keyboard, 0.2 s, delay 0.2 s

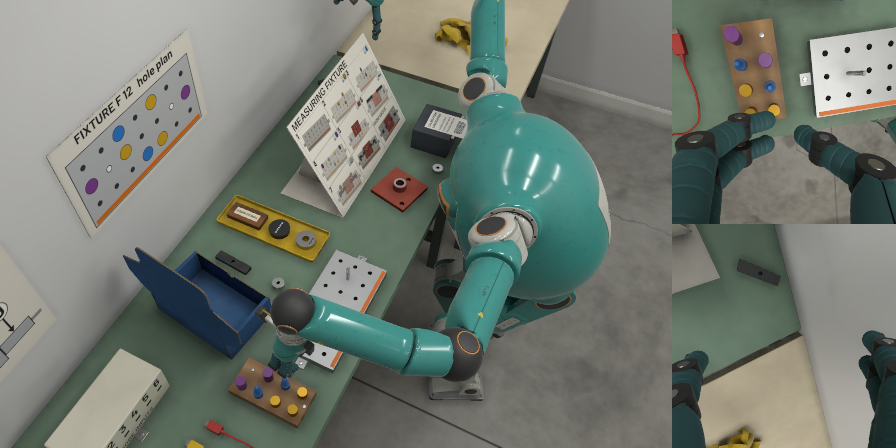R 55 1015 1530, -29 91 28, -68 -41 61, 126, tips 0 -75 146, 12 74 147, -12 74 147. L -87 1094 520, -5 99 13, 62 -7 78, 15, tips 0 17 143, 12 -15 145, -12 -15 145. Base. Camera 1272, -1 79 61, 100 1 0

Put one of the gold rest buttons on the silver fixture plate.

L> a11 f17 s7 k2 e5 l1 z11
